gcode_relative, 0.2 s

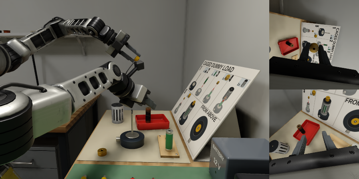R 593 38 125, 62 53 -59, 65 -76 0, 48. L 577 235 279, 79 2 -62, 60 -21 77, 26. Camera 484 -568 319, 11 97 -22, 99 -11 -1

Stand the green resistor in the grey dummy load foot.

T1 G91 G1 X5.7 Y-43.7 Z-6.7 A0.6 B-0.4 C-4.3 S47.8
T2 G91 G1 X0.0 Y0.0 Z0.0 A0.0 B0.0 C0.0 S0.0
